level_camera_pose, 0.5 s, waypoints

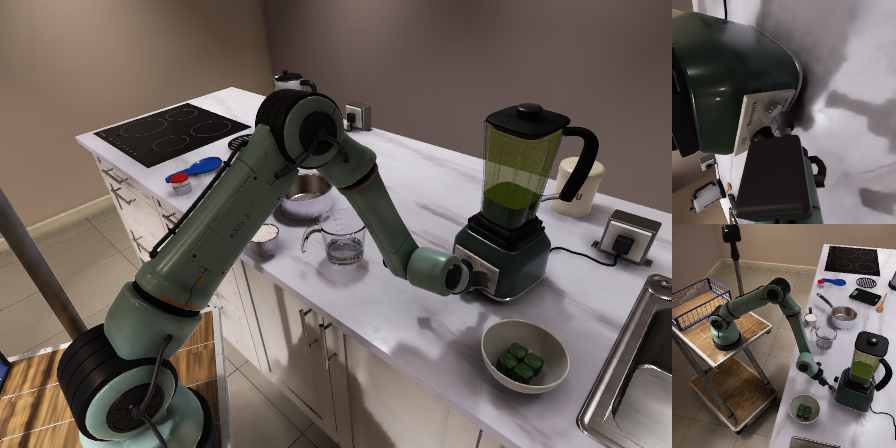R 276 654 665, 63 64 44, -10 63 -77, 40. Camera 711, -4 58 82, 100 7 0
R569664416563564544490563423040

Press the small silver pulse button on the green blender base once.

R573664419563564545490563423040
